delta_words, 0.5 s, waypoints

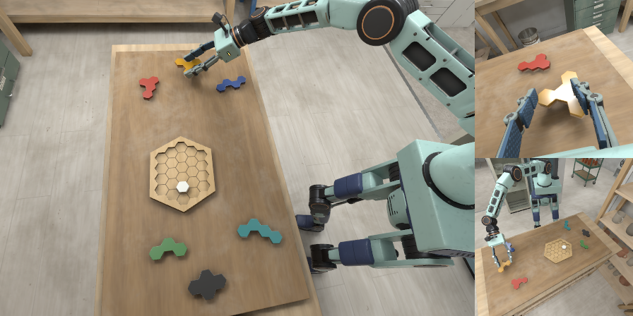R -91 635 683, -80 59 -9, -11 1 99, 65. Base. Camera 719, 10 88 46, 99 -12 0

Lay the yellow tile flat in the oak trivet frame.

R right 12 up 23 near 193 ccw 30 close 10
